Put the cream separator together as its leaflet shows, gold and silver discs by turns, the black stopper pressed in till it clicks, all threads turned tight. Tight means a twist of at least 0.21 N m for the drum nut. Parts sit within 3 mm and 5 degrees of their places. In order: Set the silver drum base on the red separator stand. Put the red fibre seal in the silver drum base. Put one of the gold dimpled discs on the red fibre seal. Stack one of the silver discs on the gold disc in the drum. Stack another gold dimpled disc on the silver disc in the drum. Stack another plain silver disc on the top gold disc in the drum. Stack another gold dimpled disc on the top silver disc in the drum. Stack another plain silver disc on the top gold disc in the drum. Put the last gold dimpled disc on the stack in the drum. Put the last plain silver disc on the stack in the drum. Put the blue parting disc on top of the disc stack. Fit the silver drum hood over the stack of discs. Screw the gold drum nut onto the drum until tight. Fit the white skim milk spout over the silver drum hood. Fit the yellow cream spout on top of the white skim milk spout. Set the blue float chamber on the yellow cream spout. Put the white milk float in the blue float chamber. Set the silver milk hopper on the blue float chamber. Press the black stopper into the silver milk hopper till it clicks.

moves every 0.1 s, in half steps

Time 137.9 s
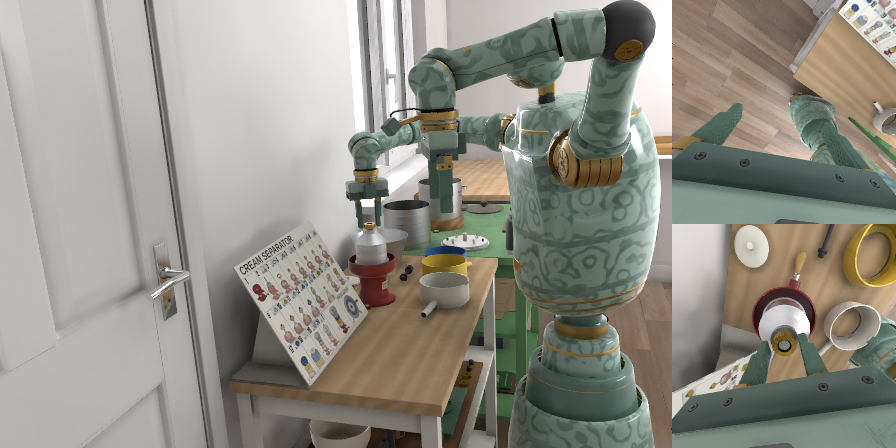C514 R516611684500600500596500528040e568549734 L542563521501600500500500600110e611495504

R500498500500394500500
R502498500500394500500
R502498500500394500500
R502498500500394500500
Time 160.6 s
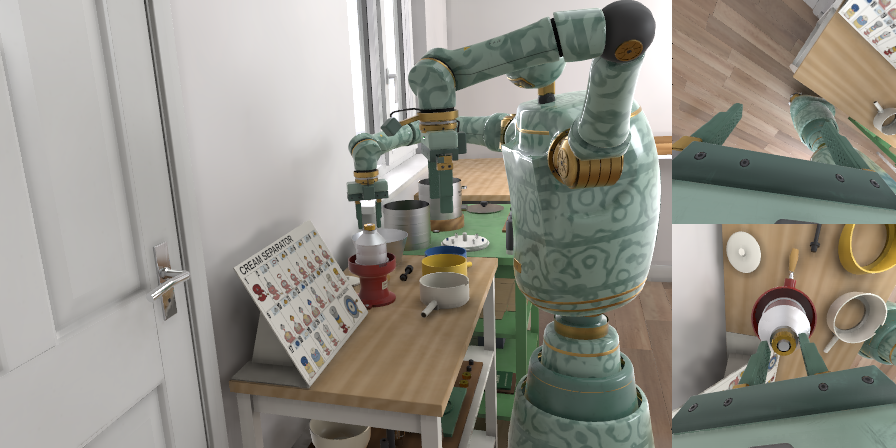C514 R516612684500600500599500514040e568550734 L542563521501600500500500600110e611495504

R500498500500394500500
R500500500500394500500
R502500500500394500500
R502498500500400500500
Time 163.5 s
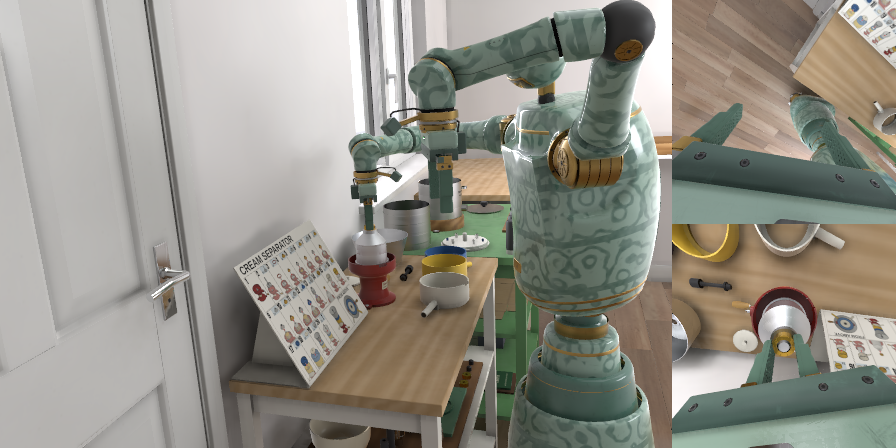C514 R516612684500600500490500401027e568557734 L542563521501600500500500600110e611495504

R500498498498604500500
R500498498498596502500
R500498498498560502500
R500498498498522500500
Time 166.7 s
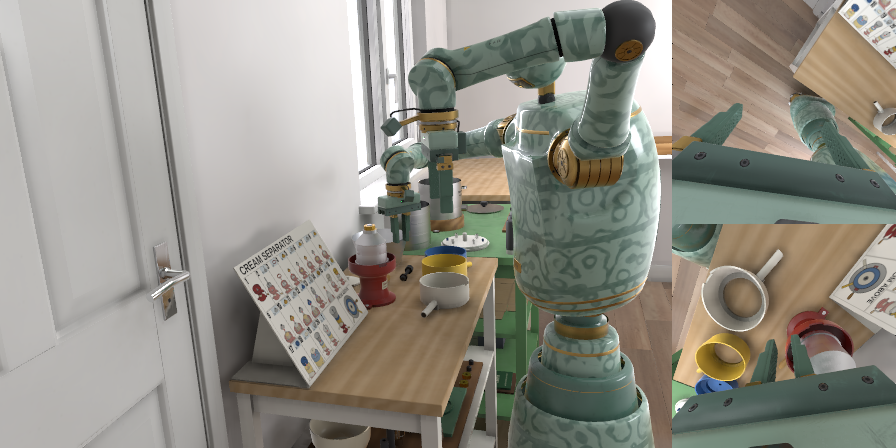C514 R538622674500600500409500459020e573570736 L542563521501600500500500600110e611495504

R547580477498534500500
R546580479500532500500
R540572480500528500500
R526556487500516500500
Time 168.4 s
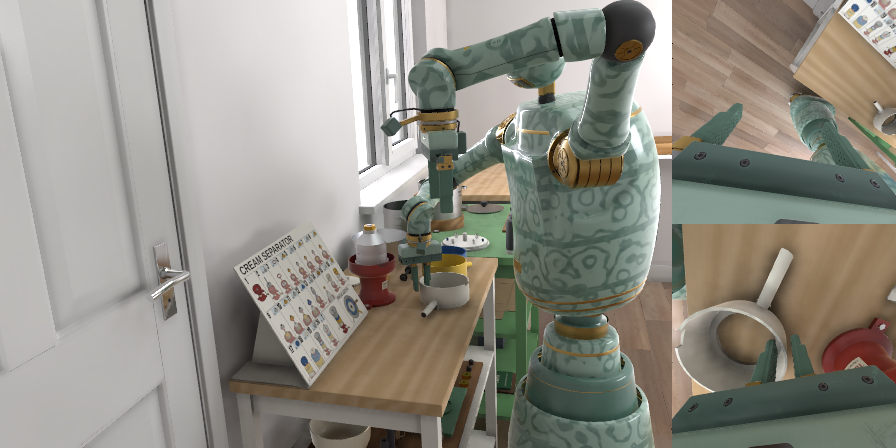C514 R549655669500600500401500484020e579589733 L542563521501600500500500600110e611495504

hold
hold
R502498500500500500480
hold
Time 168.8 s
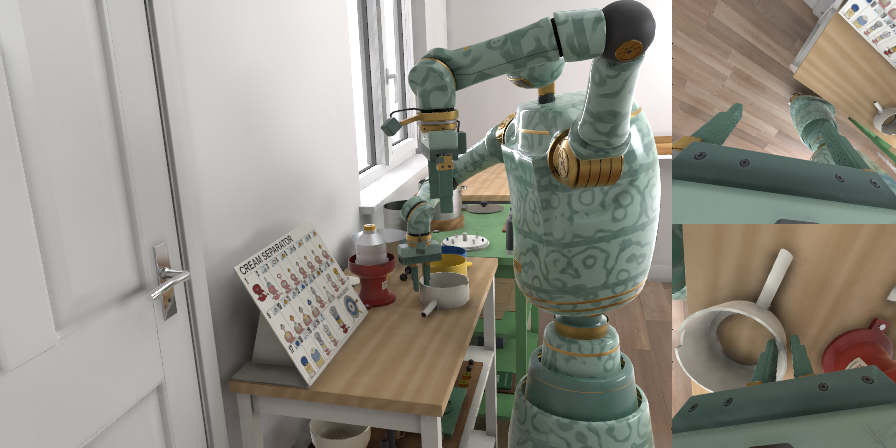C514 R548655669500600499401500484019e579589733 L542563521501600500500500600110e611495504

hold
hold
R498492500
R498478500
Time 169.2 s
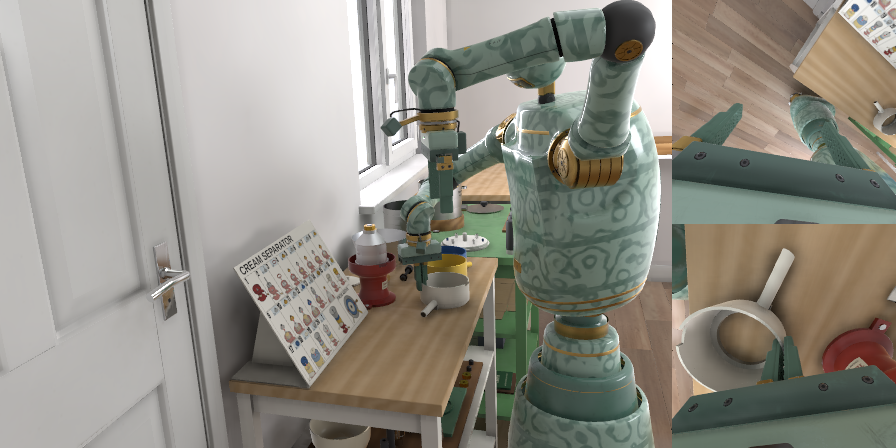C514 R549655669501600500401501484003e579589733 L542563521501600500500500600110e611495504

R494452501500494502500
R484422500500480500500
R474402499500470500500
R470392499502464500500
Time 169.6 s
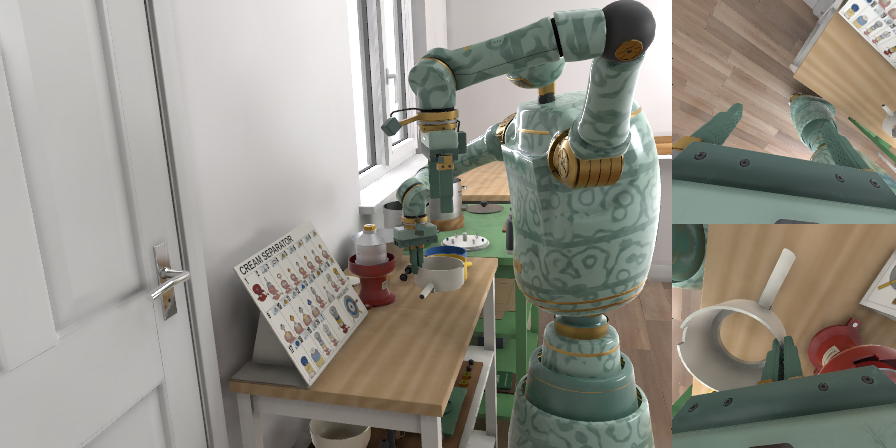C514 R546643669500600499403500475003e576581734 L542563521501600500500500600110e611495504

R470390501502462500500
R468390501500462500500
R468394501500462498500
R468400499500462498500
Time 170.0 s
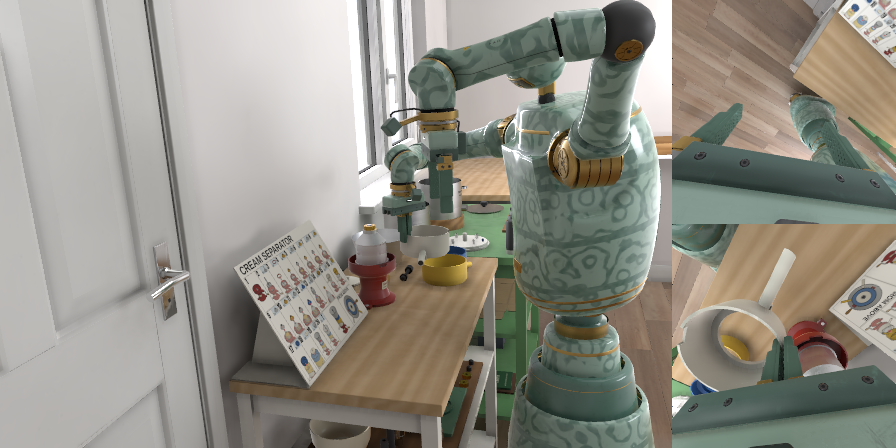C514 R538617669500600500416500446003e569568734 L542563521501600500500500600110e611495504

R468406499500462500500
R466414500500464500500
R466426500500470500500
R470444501500474500500
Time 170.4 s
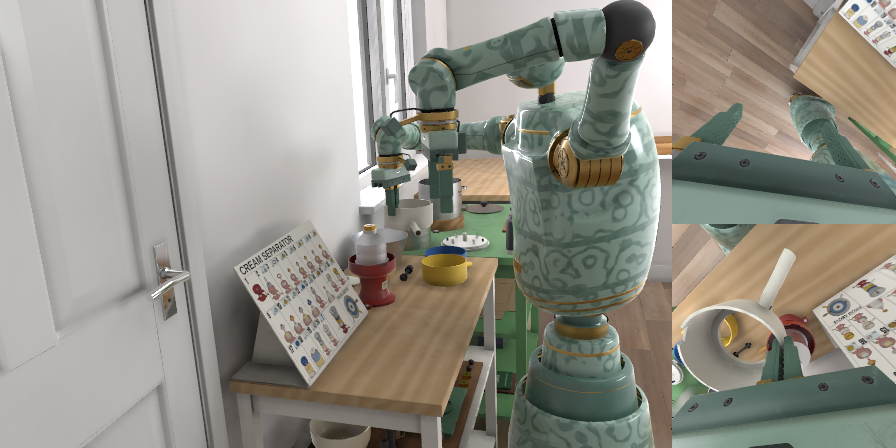C514 R532600669501600500431500428003e565556731 L542563521501600500500500600110e611495504

R464464500500478500500
R452480499500480500500
R436492499500476502500
R424502500502468502500
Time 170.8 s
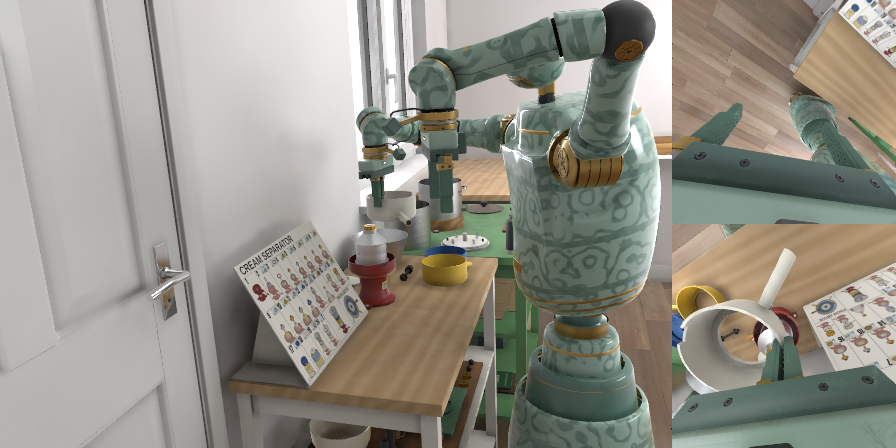C514 R521594669501600499447500415003e561551727 L542563521501600500500500600110e611495504

R430524501502472502500
R452556499500484502500
R476566502500494500500
R492554501
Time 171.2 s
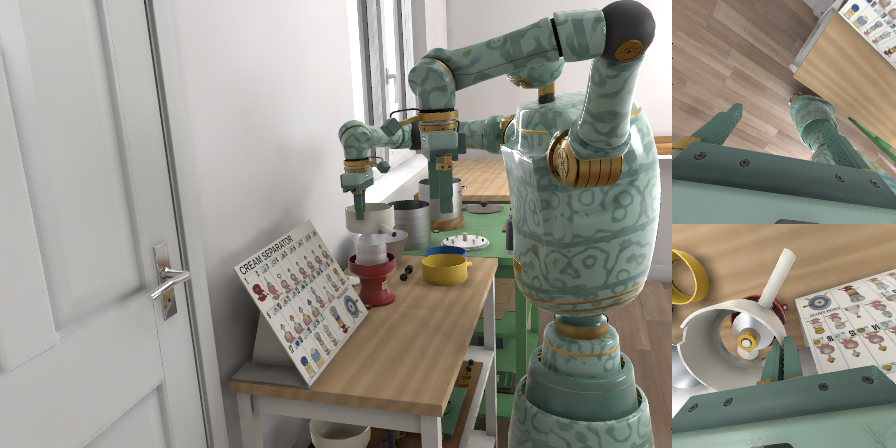C514 R510603669501600500459500409003e557554723 L542563521501600500500500600110e611495504

R500532500
R502514498
R502502500
hold
hold
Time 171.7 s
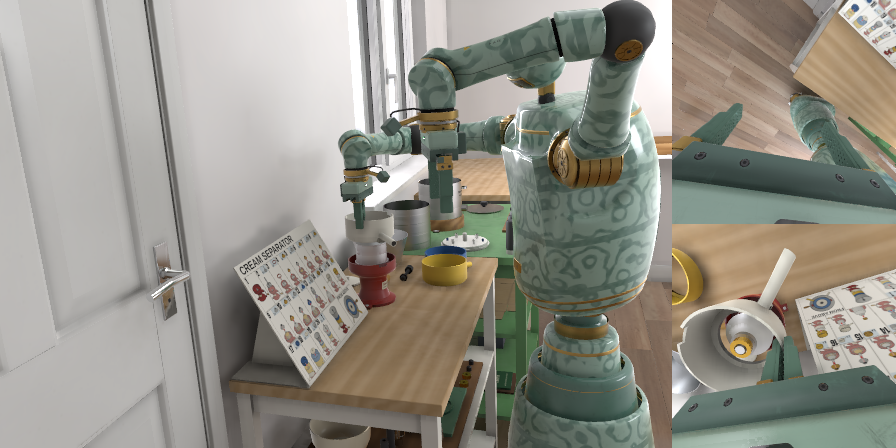C514 R510607669501600500459500409003e557557723 L542563521501600500500500600110e611495504

hold
R500512502504502498500
R500528504506504497500
R502540502504502496500
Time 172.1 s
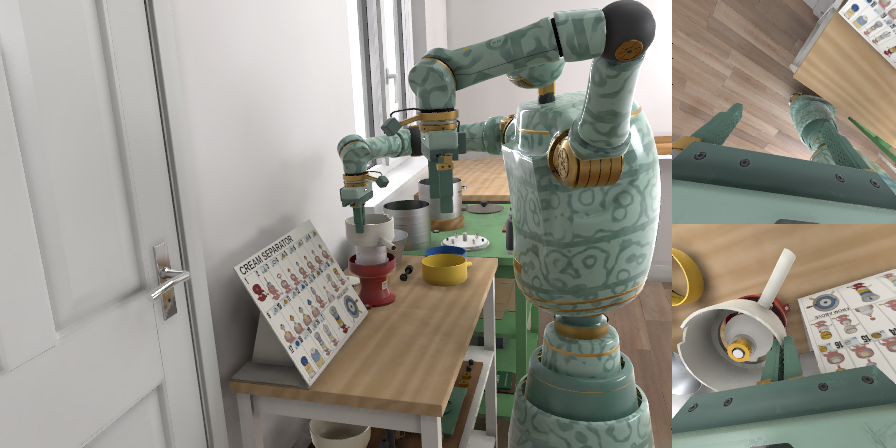C514 R509612669502600502458503409003e557558722 L542563521501600500500500600110e611495504

R502544500
R502548500
R502548500
R500542500
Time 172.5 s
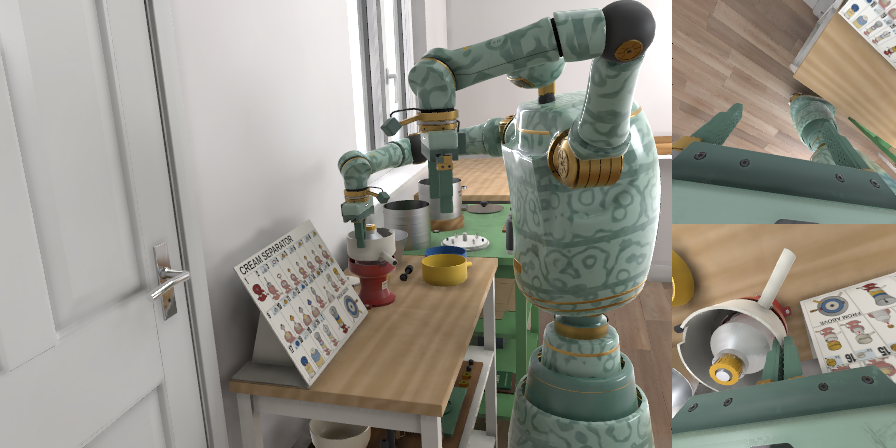C514 R510622669503600502458503409003e557563721 L542563521501600500500500600110e611495504

R500532500
R502516500
hold
R502512500
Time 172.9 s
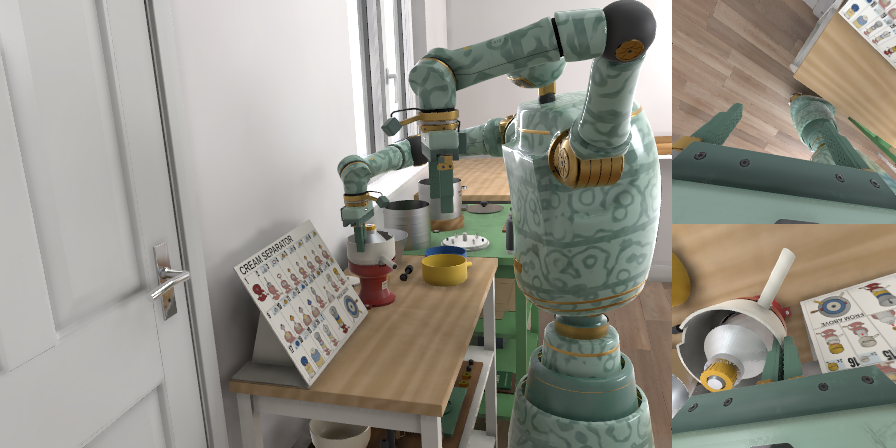C514 R509624669503600502458503409003e557565720 L542563521500600500500500600110e611495504

hold
R504510500
R504498500
R504484500
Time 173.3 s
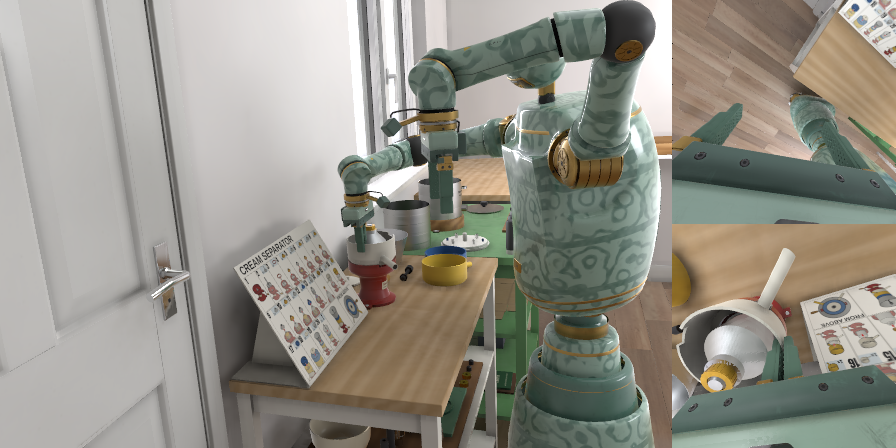C514 R509624669503600503458503409003e557565721 L542563521501600500500500600110e611495504

R502462502
R502448500
R500446500
R500448500
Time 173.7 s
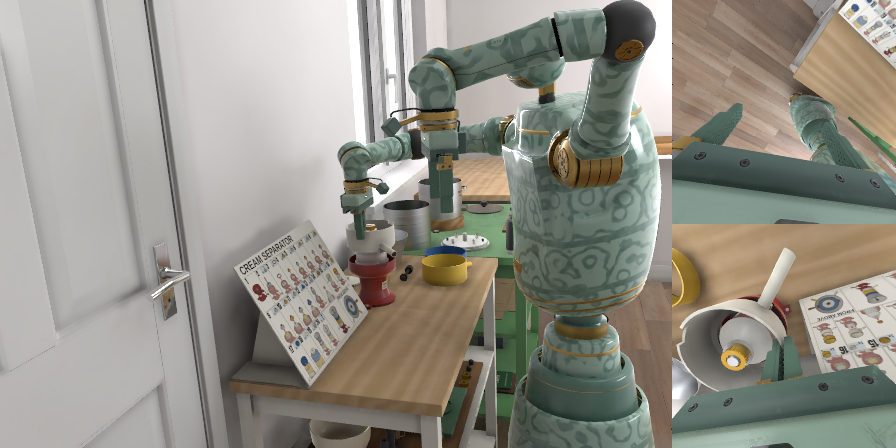C514 R509614669502600502458503409003e557560721 L542563521501600500500500600110e611495504

R500454500
R502462500
R502478500
hold
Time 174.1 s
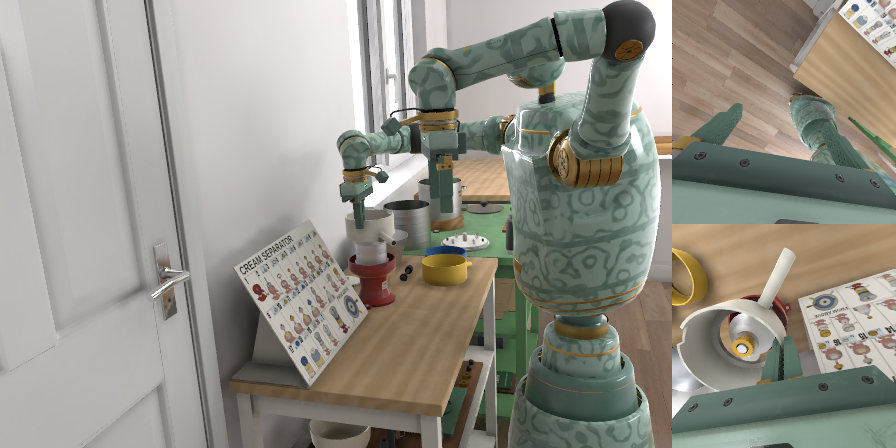C514 R510607669502600502458503409003e557556722 L542563521501600500500500600110e611495504

hold
R498512500502502500500
R498528502502506500500
R498540502500504500500
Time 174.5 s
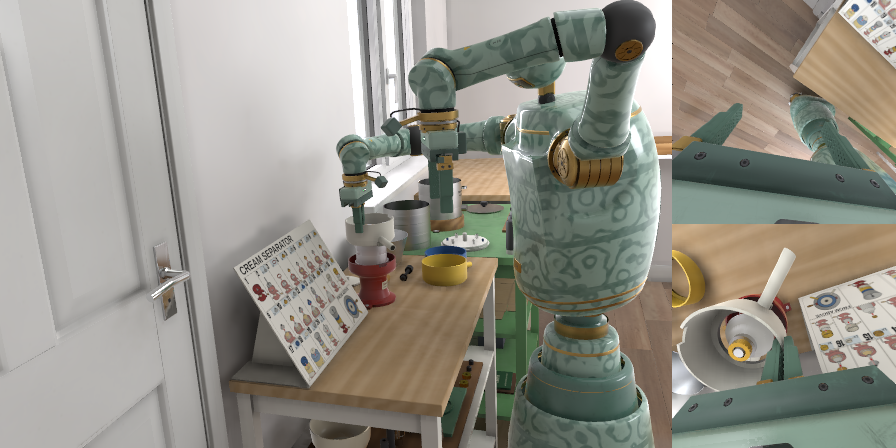C514 R509612670502600503456504410003e556557721 L542563521501600500500500600110e611495504

R500546500
R502548500
R502548500
R502542500
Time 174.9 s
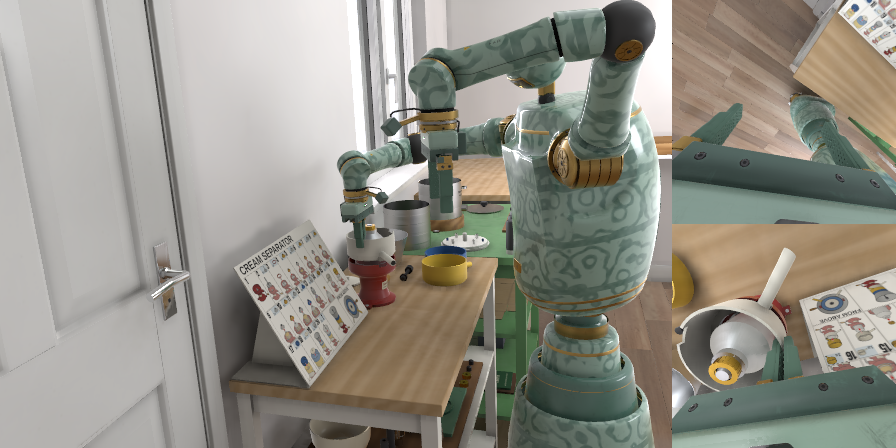C514 R509621670503600502456503410003e557563721 L542563521501600500500500600110e611495504

R500532500
R502518500
R502512500
hold
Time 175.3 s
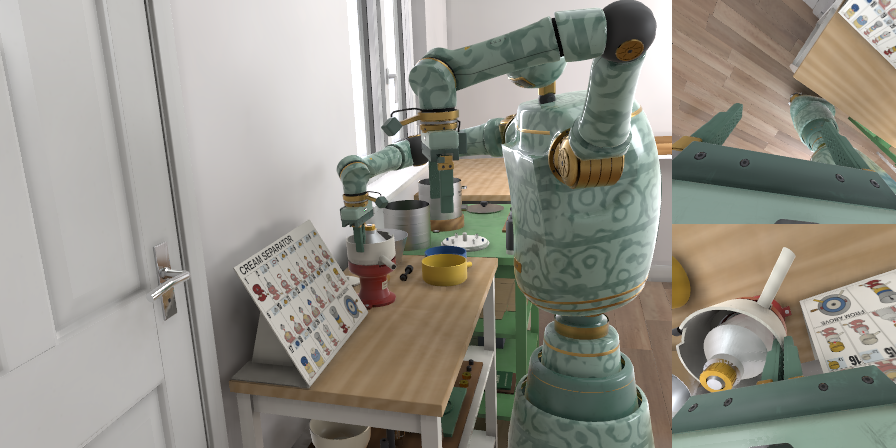C514 R509624669503600502456504410003e557565720 L542563521500600500500500600110e611495504

hold
R502498500
R502482500
R502462502
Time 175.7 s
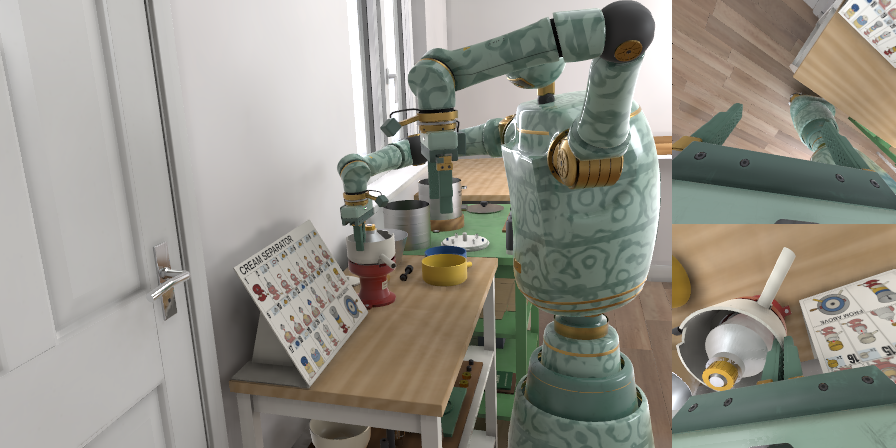C514 R509622669502600502456503410003e557564721 L542563521501600500500500600110e611495504

R502448502
R502446500
R502448498
R500454500
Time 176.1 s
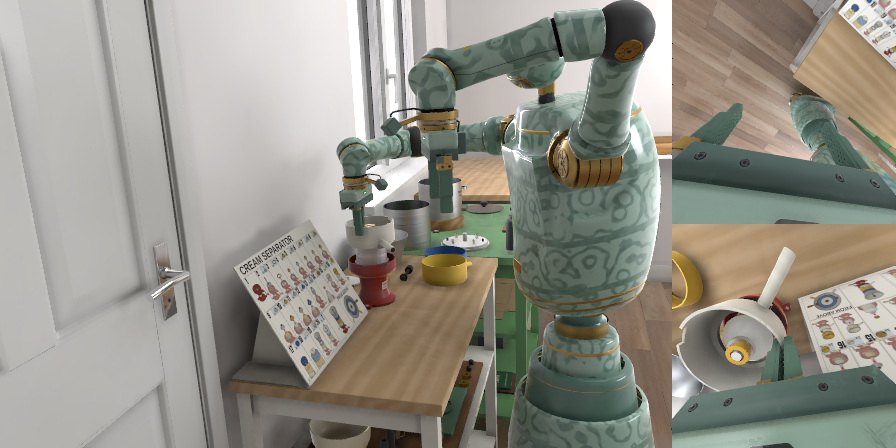C514 R509612670502600502456503410003e557558721 L542563521501600500500500600110e611495504

R500464500
R502478500
hold
hold
hold
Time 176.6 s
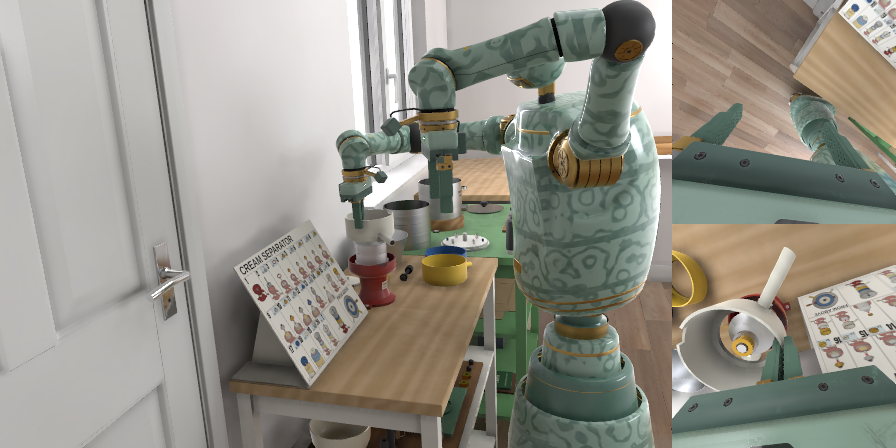C514 R509607670502600502456503410003e556556721 L542563521501600500500500600110e611495504

R500514500
R500528500
R500540500
R502546500
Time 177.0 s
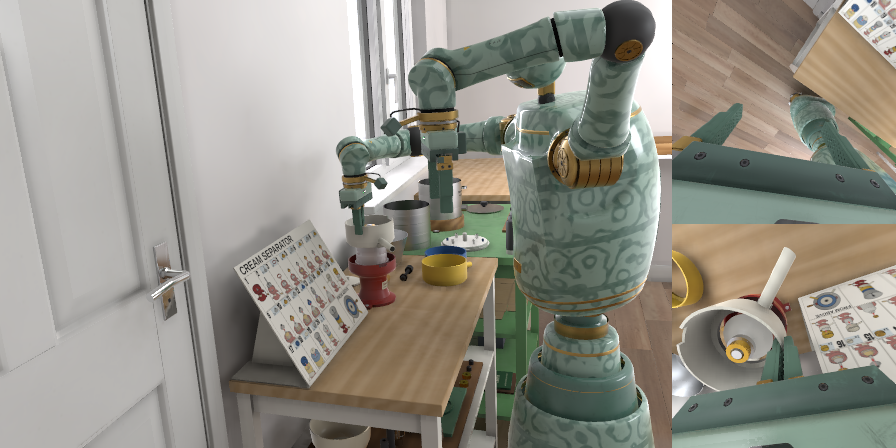C514 R509613670503600502456503410003e556559721 L542563521501600500500500600110e611495504

R502548500
R502548500
R502542500
R500532500
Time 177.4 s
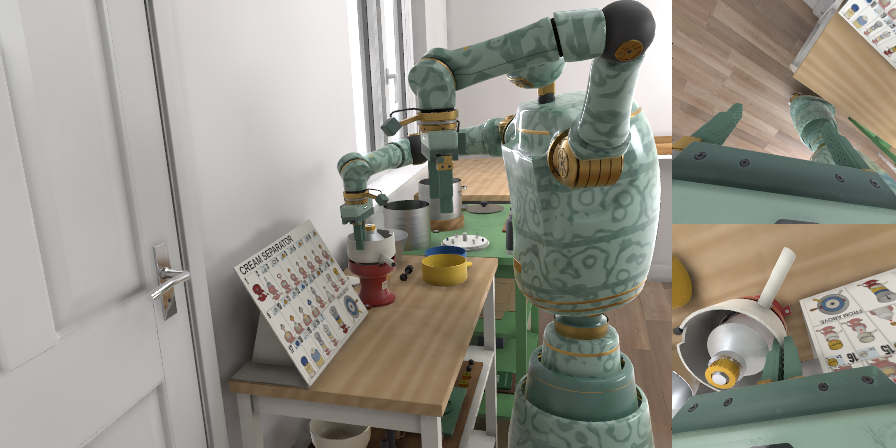C514 R509623670503600502456503410003e557564721 L542563521501600500500500600110e611495504

R500518500
hold
hold
hold
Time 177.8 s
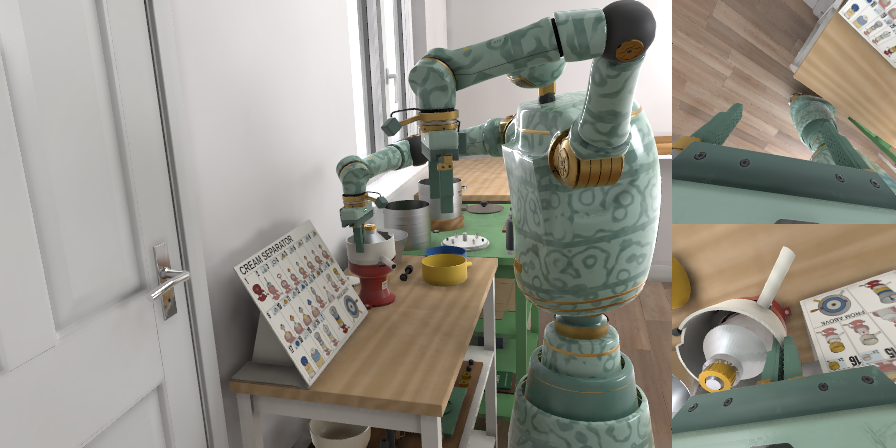C514 R509624669504600502456504410003e556565720 L542563521501600500500500600110e611495504

R502498502
R502482502
R502462502
R502448500
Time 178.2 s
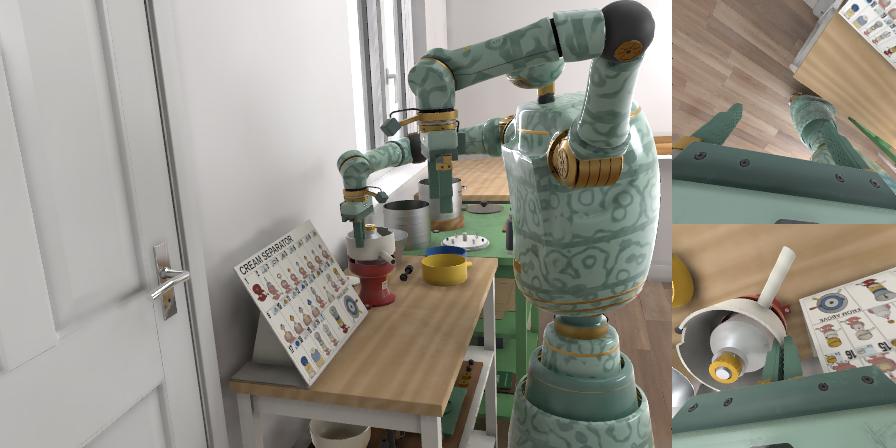C514 R509619670502600502456503410003e557563721 L542563521501600500500500600110e611495504

R502446500
R502448500
R500454500
R500462500
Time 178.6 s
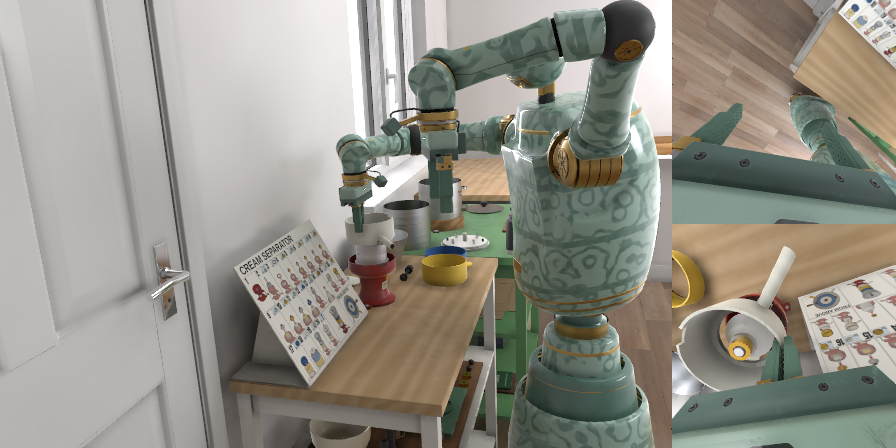C514 R509610670502600502456503410003e557557721 L542563521501600500500500600110e611495504

R502478500
hold
hold
hold
R504512496502494502500
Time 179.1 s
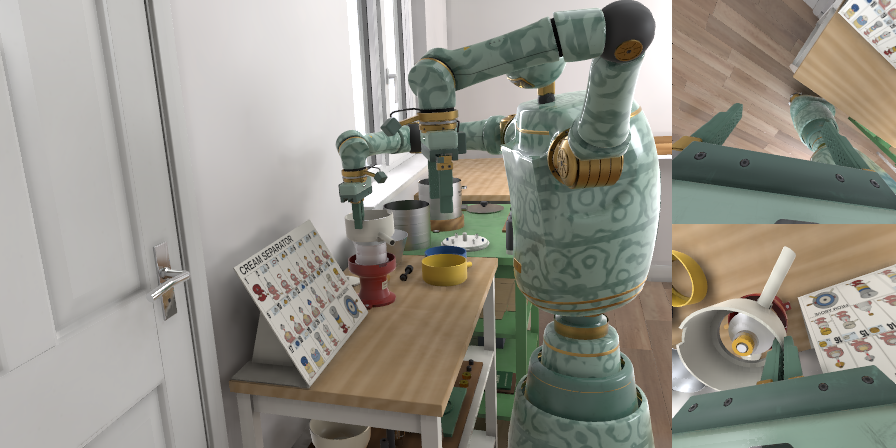C514 R509608670502600502456503410003e556555721 L542563521501600500500500600110e611495504

R509526495504488504500
R506538497
R504544500
R502550500500498500500
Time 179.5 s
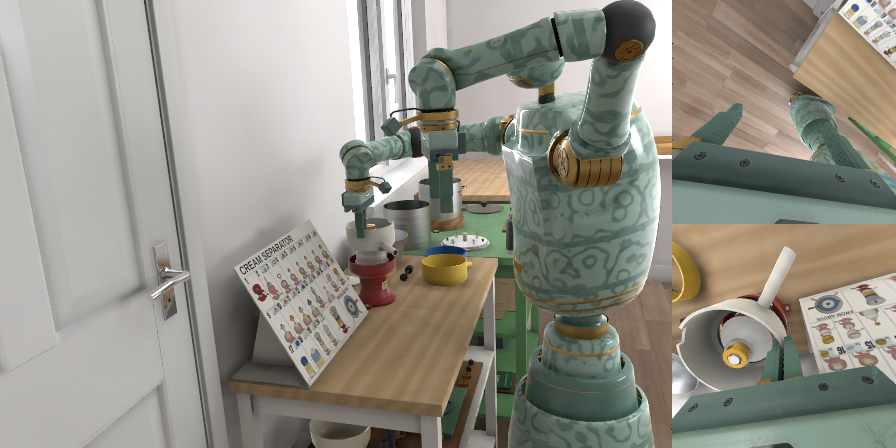C514 R510615669500600504461504408003e557559722 L542563521501600500500500600110e611495504

R500548500
R500542500
R502534500
R502518500
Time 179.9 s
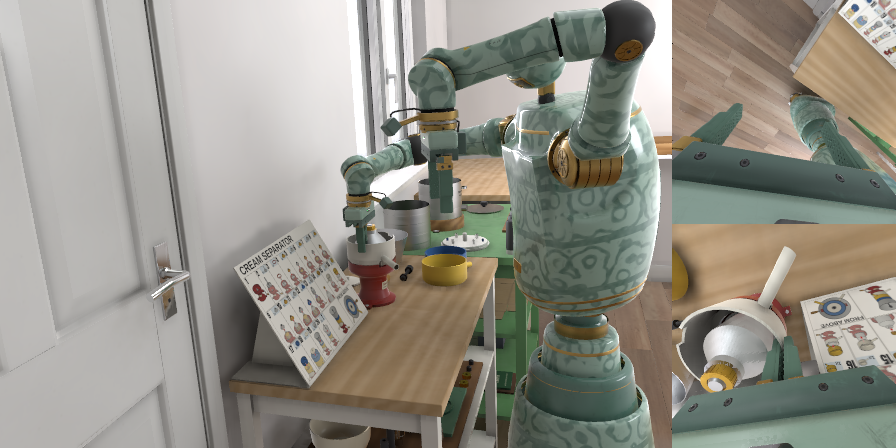C514 R510625669500600504462504408003e557565721 L542563521501600500500500600110e611495504

hold
hold
R502500500500500500517
hold
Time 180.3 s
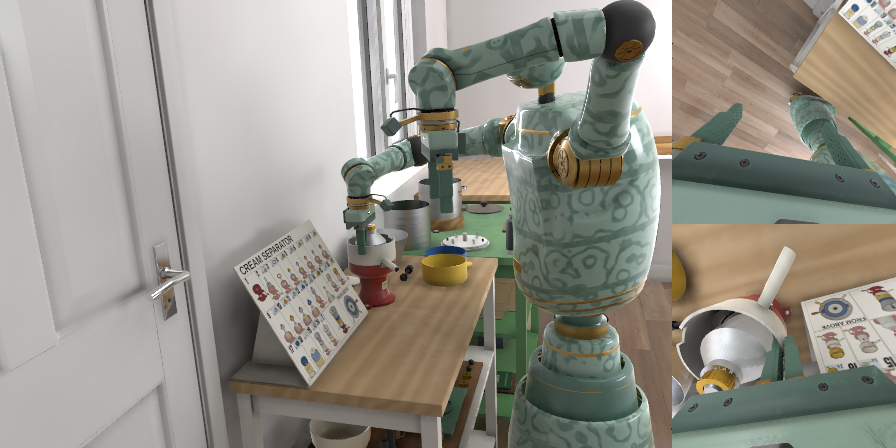C514 R510626669500600504462503408018e557565721 L542563521501600500500500600110e611495504

hold
R500498500
R500496500
R500484500
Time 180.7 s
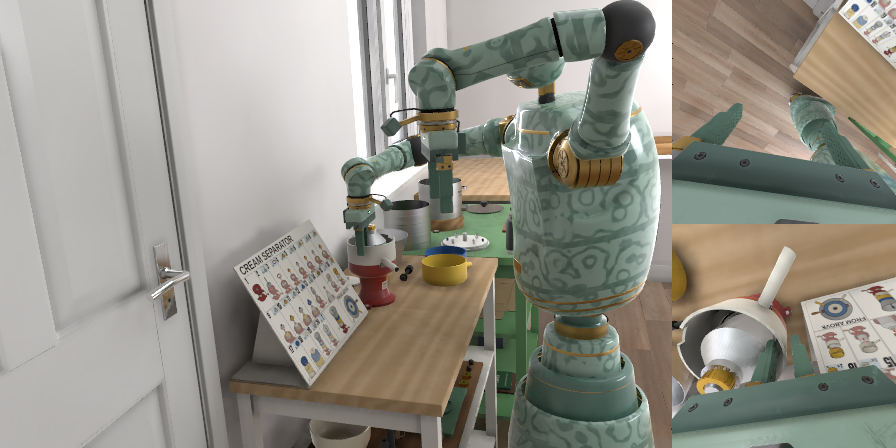C514 R510625669500600504462504408020e557565721 L542563521501600500500500600110e611495504

R502468500500502500500
R504446502500504500500
R508432505500508500500
R514432516500520500500
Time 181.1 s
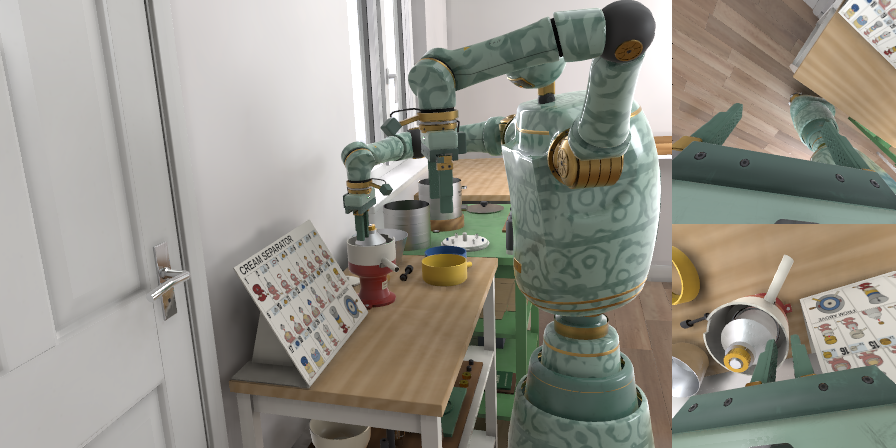C514 R511613670500600504457503410020e557559722 L542563521501600500500500600110e611495504

R523442527500528500500
R529460531498528500500
R531476531498524498500
R538490540500526498500
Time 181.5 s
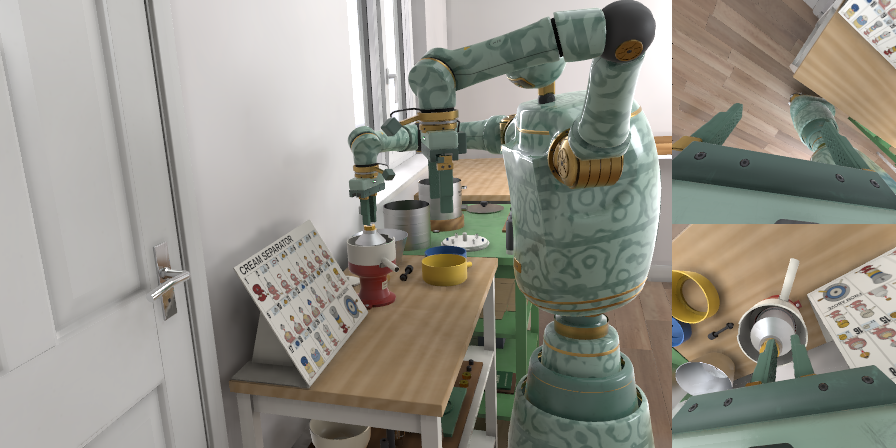C514 R516606676500600503442502419020e562556729 L542563521501600500500500600110e611495504

R545496549500532500500
R549500553500534500500
R551506554500534498500
R545518547498534498500
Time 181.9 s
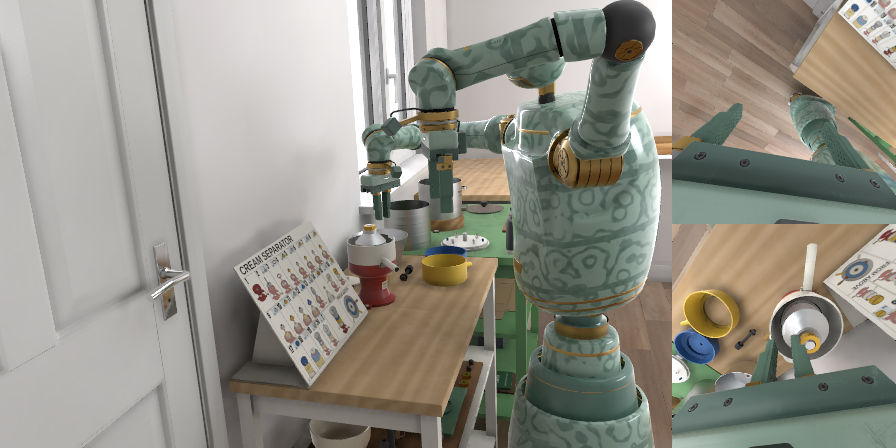C514 R527607688501600502422502438020e573557739 L542563521501600500500500600110e611495504

R540532542498534500500
R538540540500534500500
R540544540500532500500
R538544542500530500500
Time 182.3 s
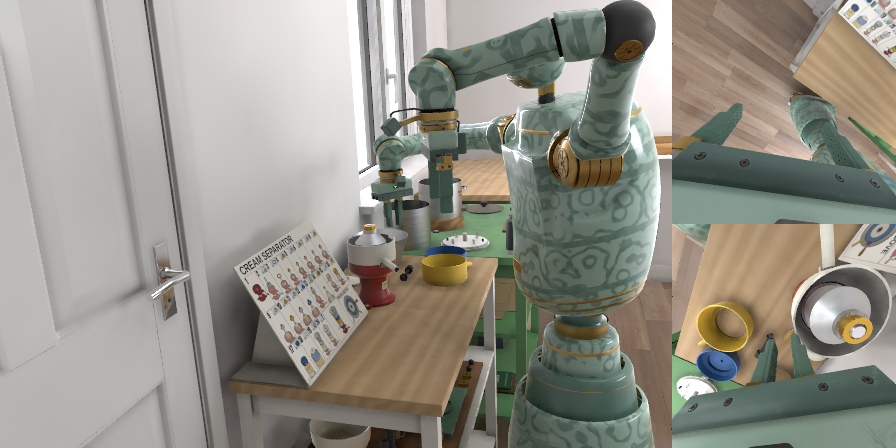C514 R536616696501600501409502459020e584561746 L542563521501600501500499600110e611495504

R536544540500526500500
R536542538500530500500
R537542536500534500500
R536544538498538500500
